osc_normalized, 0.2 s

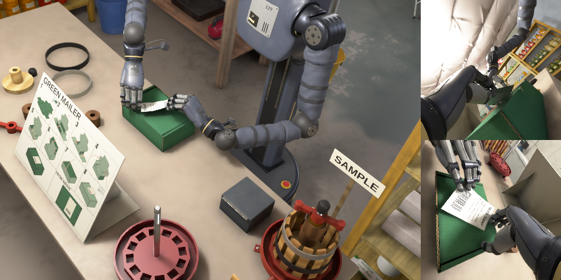R 558 -91 89, 3 1 -100, 55 83 2, 51, tips 15 14 124, 21 79 125, 4 80 125, -12 81 122, -27 82 109. L 482 13 114, 42 -83 -37, 5 42 -91, 0, tips 15 -43 124, 22 -53 126, 4 -54 125, -12 -48 122, -28 -50 110. Base. Camera 1146 917 1140, -47 -50 -73, -79 61 10

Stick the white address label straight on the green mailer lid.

[0.000, 0.000, 0.000, 0.000, 0.000, 0.000, -0.12, 0.002, -0.007, 0.005, 0.006, 0.008, 0.005, 0.000, 0.000, 0.000, 0.000, 0.000, 0.000, 0.000, 0.000, 0.000, 0.011, -0.004, 0.024, 0.000, 0.000, 0.000, 1.00, 0.000, 0.000, 0.000, 0.000, 0.000, 0.000, 0.000, 0.000, 0.000, 0.000, 0.000, 0.000, 0.000, 0.000, 0.000, 0.000, 0.000, 0.000]
